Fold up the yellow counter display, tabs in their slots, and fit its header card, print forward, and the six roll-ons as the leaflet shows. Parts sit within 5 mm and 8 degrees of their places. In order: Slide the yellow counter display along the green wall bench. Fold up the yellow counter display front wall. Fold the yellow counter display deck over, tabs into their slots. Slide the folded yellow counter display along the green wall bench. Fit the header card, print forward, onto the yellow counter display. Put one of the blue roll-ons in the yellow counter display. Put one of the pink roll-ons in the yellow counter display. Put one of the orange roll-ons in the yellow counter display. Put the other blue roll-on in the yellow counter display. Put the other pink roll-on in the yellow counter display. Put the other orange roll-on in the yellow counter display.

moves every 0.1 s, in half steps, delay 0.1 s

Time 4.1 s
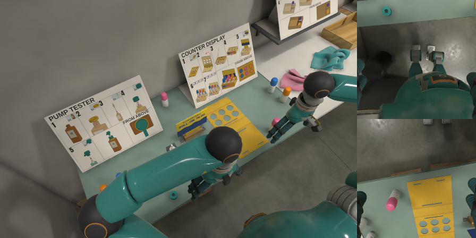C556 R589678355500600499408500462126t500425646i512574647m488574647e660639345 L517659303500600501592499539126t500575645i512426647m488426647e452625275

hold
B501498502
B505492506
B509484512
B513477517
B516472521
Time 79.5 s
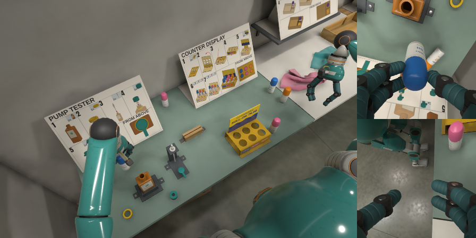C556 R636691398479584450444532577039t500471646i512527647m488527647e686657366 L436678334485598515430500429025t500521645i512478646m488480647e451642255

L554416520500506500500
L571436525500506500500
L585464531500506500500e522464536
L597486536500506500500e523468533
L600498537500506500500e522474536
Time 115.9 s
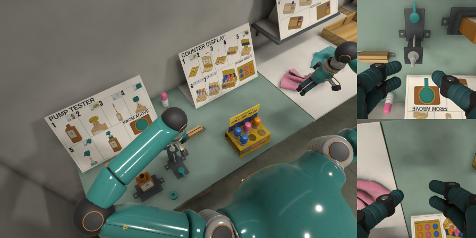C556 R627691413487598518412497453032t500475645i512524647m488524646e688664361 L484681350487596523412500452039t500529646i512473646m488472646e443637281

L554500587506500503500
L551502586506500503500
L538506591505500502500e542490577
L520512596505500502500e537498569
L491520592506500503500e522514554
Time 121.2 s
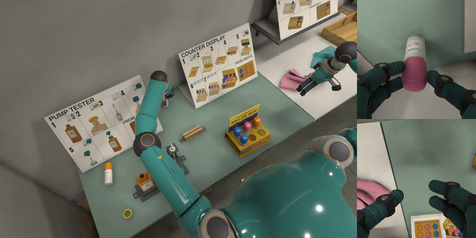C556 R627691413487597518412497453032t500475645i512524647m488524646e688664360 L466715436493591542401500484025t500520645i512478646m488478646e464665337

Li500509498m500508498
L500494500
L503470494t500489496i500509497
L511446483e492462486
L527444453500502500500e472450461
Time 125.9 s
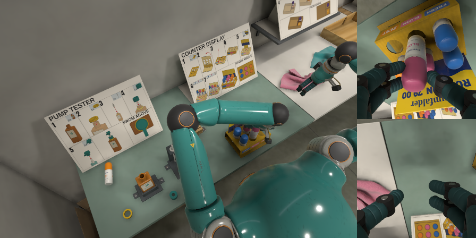C556 R627691413487597518412497453032t500475645i512524647m488524646e688664360 L569702376501592540400501499025t500520645i512478646m488478646e496633340

L500544500
L501552497
L502546499
L500532500
L500516500
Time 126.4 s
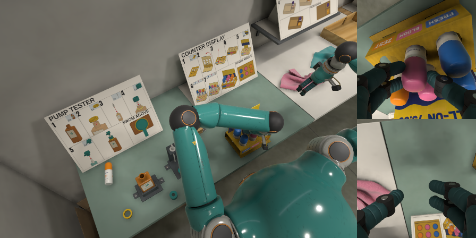C556 R627691413487597518412497453032t500475645i512524647m488524646e688664361 L569714376501592540400501499025t500520645i512478646m488478646e497639343

hold
L499502498
hold
Lt500490497i500510497m500509497
Lt500496499i500503499m500503499
Lt500501500i500499500m500499500
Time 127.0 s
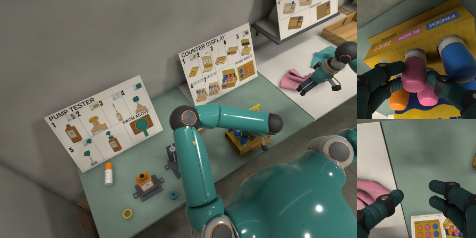C556 R627691413487597518412497453032t500475645i512524647m488524646e688664361 L569715376501592540400501499025t500520645i512478646m488478646e497640344

Lt500502500i500498500m500498500
Lt500502500i500498500m500498500
hold
hold
hold
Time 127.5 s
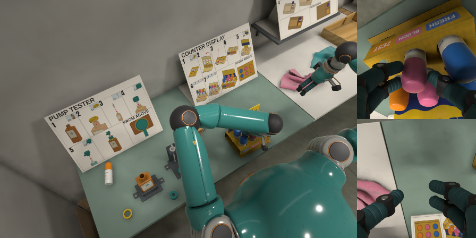C556 R627691413487597518412497453032t500475645i512524647m488524646e688664361 L569715376501592540400501499030t500523645i512475647m488475646e497640344

L500496500i500501500
L501468497e496480489
L494440494499500498500e488466477
L466432489495500498500t500502500m500501500
L433440486493498499500
L413450486491498500500
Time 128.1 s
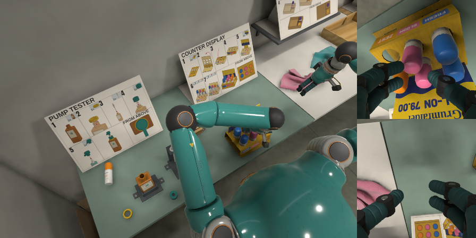C556 R627691413487597518412497453032t500475645i512524647m488524646e688664361 L566705374501592538400502499030t500523645i512476647m488475646e493635340

L406456487489498501500t500501500i500499500
L405460488488496500500e422496449
L405460488488496500500
L406460487489498501500
L406462487489498501500
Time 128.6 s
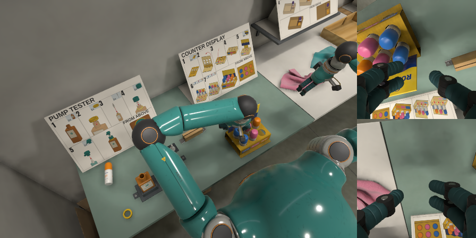C556 R627690413487597518412497453032t500475645i512524647m488524646e688664360 L543693371501595531400502497032t500525645i512476647m488476646e470634327

L402464487489496501500
L402472487488496500500e448508442
L402480487488496500500e454512445
L399490486489496501500e457518446
L395498487489498501500e460520447
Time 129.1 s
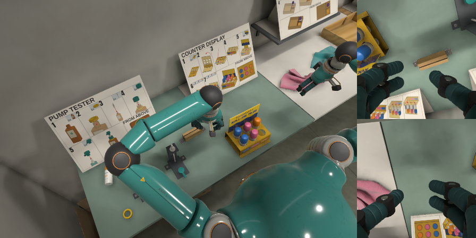C556 R627690413487597518412497453032t500475645i512524647m488524646e688664360 L516684367501598521400502494032t500525645i512475647m488476646e454637311

L397498486489498501500e463522449
L398500485488496500500e470520453
L398502487488496500500e474520457
L398500487489498501500e479516461
L398500487489498501500e482518467
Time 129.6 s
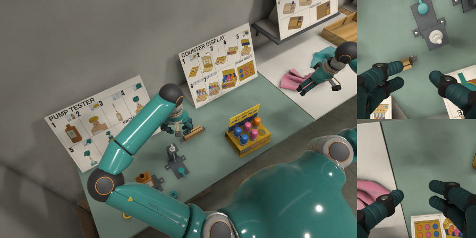C556 R627691413487597518412497453032t500475645i512524647m488524646e688664360 L485683363501600510400502491032t500525645i512475647m488476646e444643297

L397500486489496501500e486514471
L398504485488496500500e489512476
L399512486488496500500
L400522488489498501500
L405536488489498501500
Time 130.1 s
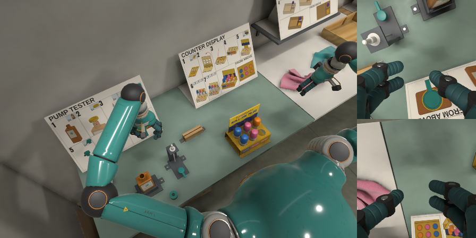C556 R627691413487597518412497453032t500475645i512524647m488524646e688664360 L460684359502600500401502488032t500525645i512475647m488476646e440647290

L409546488491498500500
L411554487490496499500
L411556487490496499500e495518503
L414554488489498501500
L414554488489498501500
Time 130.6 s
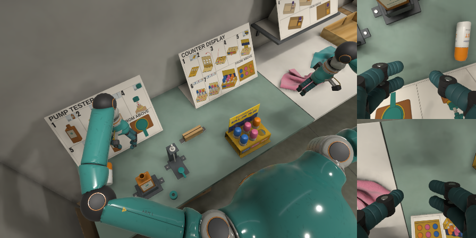C556 R627691413487597518412497453032t500475645i512524647m488524646e688664361 L431697355503599489401502485032t500525645i512475647m488476646e437653289

L415556490491498500500
L415554490491496500500
L422548490491496500500
L436540491491498500500
L463524495
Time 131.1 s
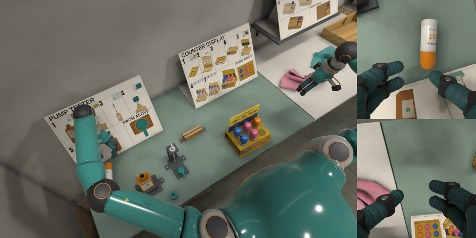C556 R627691413487597518412497453032t500475645i512524647m488524646e688664361 L408711352505598480402501482032t500525645i512475647m488476646e437661297

L488508500
L500500500
hold
L500504500t500505500i500496500m500495500
L502528492500498500500t500507500i500494500m500493500
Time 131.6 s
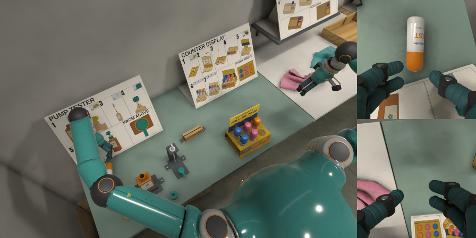C556 R627691413487597518412497453032t500475645i512524647m488524646e688664361 L403715351504597478402500482032t500525645i512475647m488476646e438663300

L504554482500496500500e490514473
L504558482e490512473
L502550487
L501542490i500499500
L502534492
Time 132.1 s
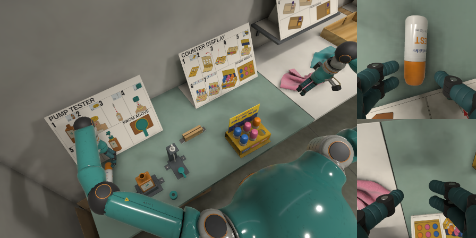C556 R627690412487597518412497453032t500475645i512524647m488524646e688664360 L404725349505597478402500480045t500532645i512470647m488470646e436666295

L502518495
hold
L500500500
hold
Lt500496500i500504500m500504500
Lt500488500i500512500m500511500
